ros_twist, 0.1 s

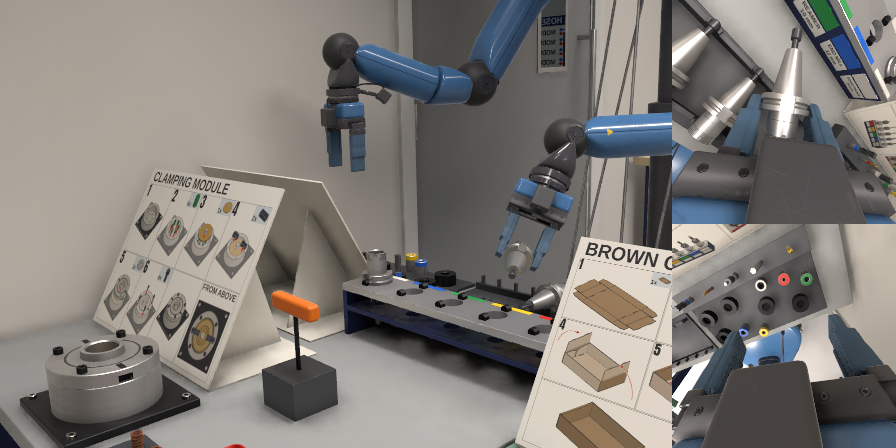R 591 -246 240, 0 0 -100, 0 -100 0, 94. L 480 163 111, 57 13 -81, 68 -63 38, 49. Base. Camera 1239 1097 427, -41 -89 -21, -90 43 -5

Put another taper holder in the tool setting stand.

right_twist: {linear: {x: 0.000, y: 0.000, z: 0.000}, angular: {x: 0.00, y: 0.00, z: 0.00}}
right_gripper: {position: 0.094}
left_twist: {linear: {x: 0.142, y: 0.191, z: 0.097}, angular: {x: -1.22, y: -0.48, z: 1.57}}
left_gripper: {position: 0.039}
cmd_vel: {linear: {x: 0.000, y: 0.000}, angular: {z: 0.00}}
